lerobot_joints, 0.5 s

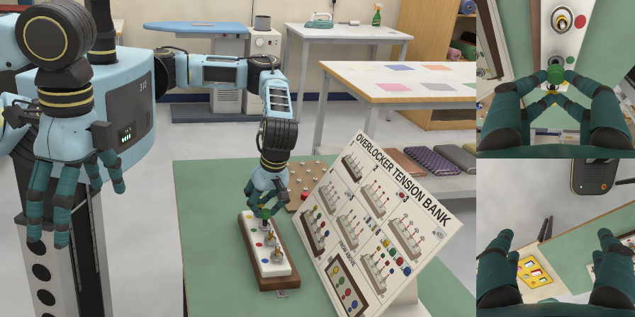R joints 47 129 -18 123 -49 102 106, 260 -398 348, 0 0 -100, 0 100 0, 112, tips 19 -66 131, 19 66 131, -19 66 131, -19 -66 131. L joints 91 22 -99 98 -86 95 -72, 412 76 101, -13 21 -97, -84 -54 0, 19, tips 19 18 131, 19 -18 131, -19 -6 127, -19 5 127. Torso joints 730. Base. Camera 578 -807 660, -23 87 -44, 96 28 5
{"right_j1.pos": 46.9, "right_j2.pos": 128.5, "right_j3.pos": -18.4, "right_j4.pos": 123.5, "right_j5.pos": -48.9, "right_j6.pos": 101.7, "right_j7.pos": 105.8, "right_grip.pos": 100, "right_thumb_x.pos": 18.6, "right_thumb_y.pos": -65.8, "right_thumb_z.pos": 131.2, "right_index_x.pos": 18.6, "right_index_y.pos": 65.7, "right_index_z.pos": 131.2, "right_middle_x.pos": -18.6, "right_middle_y.pos": 65.7, "right_middle_z.pos": 131.2, "right_ring_x.pos": -18.6, "right_ring_y.pos": -65.7, "right_ring_z.pos": 131.2, "left_j1.pos": 91.3, "left_j2.pos": 22.4, "left_j3.pos": -98.7, "left_j4.pos": 97.5, "left_j5.pos": -85.7, "left_j6.pos": 95.3, "left_j7.pos": -72.1, "left_grip.pos": 17, "left_thumb_x.pos": 19.0, "left_thumb_y.pos": 17.6, "left_thumb_z.pos": 130.8, "left_index_x.pos": 18.6, "left_index_y.pos": -17.5, "left_index_z.pos": 130.6, "left_middle_x.pos": -18.6, "left_middle_y.pos": -6.4, "left_middle_z.pos": 127.0, "left_ring_x.pos": -18.6, "left_ring_y.pos": 5.4, "left_ring_z.pos": 127.1, "t1.pos": 729.9, "forward.pos": 0.0, "left.pos": 0.0, "turn_left.pos": 0.0}

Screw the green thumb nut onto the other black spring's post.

{"right_j1.pos": 46.8, "right_j2.pos": 128.5, "right_j3.pos": -18.3, "right_j4.pos": 123.5, "right_j5.pos": -48.8, "right_j6.pos": 101.7, "right_j7.pos": 105.9, "right_grip.pos": 100, "right_thumb_x.pos": 18.6, "right_thumb_y.pos": -65.8, "right_thumb_z.pos": 131.2, "right_index_x.pos": 18.6, "right_index_y.pos": 65.7, "right_index_z.pos": 131.2, "right_middle_x.pos": -18.6, "right_middle_y.pos": 65.7, "right_middle_z.pos": 131.2, "right_ring_x.pos": -18.6, "right_ring_y.pos": -65.7, "right_ring_z.pos": 131.2, "left_j1.pos": 94.9, "left_j2.pos": 25.5, "left_j3.pos": -102.6, "left_j4.pos": 109.7, "left_j5.pos": -101.2, "left_j6.pos": 88.1, "left_j7.pos": -139.4, "left_grip.pos": 4, "left_thumb_x.pos": 18.7, "left_thumb_y.pos": 5.9, "left_thumb_z.pos": 126.8, "left_index_x.pos": 18.6, "left_index_y.pos": 1.4, "left_index_z.pos": 122.9, "left_middle_x.pos": -18.6, "left_middle_y.pos": 0.2, "left_middle_z.pos": 124.2, "left_ring_x.pos": -18.6, "left_ring_y.pos": -1.4, "left_ring_z.pos": 123.3, "t1.pos": 729.8, "forward.pos": -0.1, "left.pos": 0.0, "turn_left.pos": 0.0}
